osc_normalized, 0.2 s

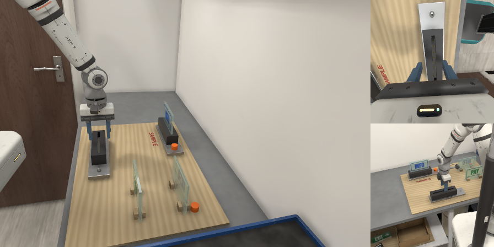R 421 200 98, 0 0 -100, -98 -18 0, 52. Base. Camera 584 -634 576, 16 88 -45, 99 -14 8

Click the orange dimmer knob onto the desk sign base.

[0.181, -0.164, 0.112, 0.023, 0.009, 0.187, 0.16, 0.000, 0.000, 0.000]
